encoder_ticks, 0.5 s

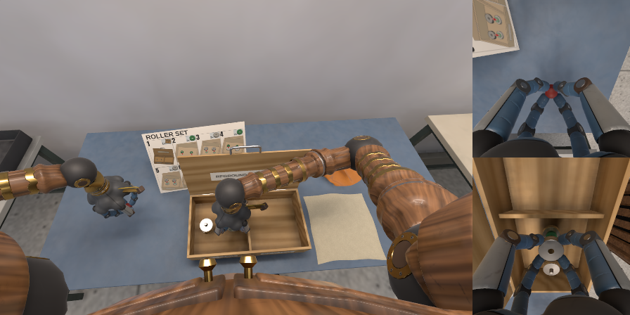R joints 33 56 -121 132 45 -94 -28, 308 0 117, 0 0 -100, -71 71 0, 48, tips 0 -34 178, 33 0 179, 0 34 179, -34 0 179. L joints 83 91 -131 134 -121 61 -76, 380 400 149, 0 0 -100, -71 -71 0, 19, tips 0 19 178, 19 0 179, 0 -20 178, -20 0 178. Torso joints 494. Base. Camera 103 -2 923, 52 -4 -86, -7 -100 0
2421,2684,674,3552,2563,984,1735,48,0,-34,178,33,0,179,0,34,179,-34,0,179,2991,3083,555,3575,675,2742,1183,19,0,19,178,19,0,179,0,-20,178,-20,0,178,494,0,0,2048

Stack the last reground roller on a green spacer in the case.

2423,2684,668,3549,2559,989,1733,33,0,-23,173,15,0,171,0,15,170,-14,2,170,2991,3083,554,3575,675,2742,1183,5,-1,3,168,-9,0,161,0,4,164,7,-1,161,494,0,0,2048
